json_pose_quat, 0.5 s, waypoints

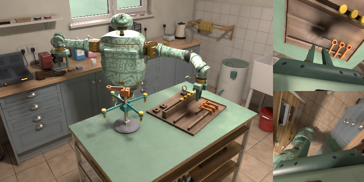R 336 -393 275, -1 0 -100, 1 -100 0, 60. L 421 620 155, 0 -1 -100, -91 41 0, 24. Base. Camera 1792 532 904, -86 -21 -47, -23 97 -1
{"right": {"position": [0.336, -0.393, 0.275], "rotation": [0.001, 1.000, 0.007, -0.007], "gripper": 0.060}, "left": {"position": [0.421, 0.620, 0.155], "rotation": [0.004, 0.544, -0.839, 0.005], "gripper": 0.024}, "base": [0.000, 0.000, 0.000]}

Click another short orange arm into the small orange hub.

{"right": {"rotation": [-0.001, 1.000, 0.006, -0.004]}, "left": {"position": [0.380, 0.718, 0.088], "rotation": [-0.001, 0.496, -0.868, 0.001]}}
